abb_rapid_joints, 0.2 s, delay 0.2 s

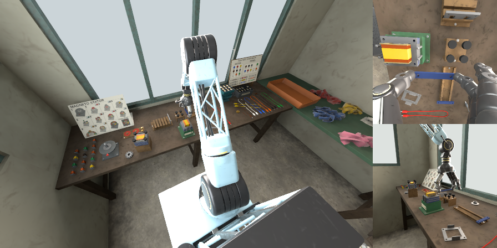R joints 9 44 -6 95 6 41 -16, 752 -174 152, 0 -1 -100, 100 -5 1, 90, tips 0 -59 176, 30 100 175, 0 55 178, -30 97 176. Torso joints 557. Camera 11 171 925, 59 -27 -76, -42 -91 0
MoveAbsJ [9.5,43.8,-6.4,95.3,6.1,40.8,-15.8], vmax, fine, tool0;
g_MoveTo 90.4;
Set_thumb [0.0,-59.1,175.9];
Set_index [30.3,99.6,174.7];
Set_middle [0.0,54.7,178.0];
Set_ring [-30.3,96.5,175.9];
Set_torso [556.8];

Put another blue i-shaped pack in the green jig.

MoveAbsJ [4.8,37.2,-6.3,107.9,6.2,35.5,-12.0], vmax, fine, tool0;
g_MoveTo 75.6;
Set_thumb [0.0,-48.1,175.8];
Set_index [30.3,100.1,174.5];
Set_middle [0.0,38.0,176.8];
Set_ring [-30.3,97.0,175.8];
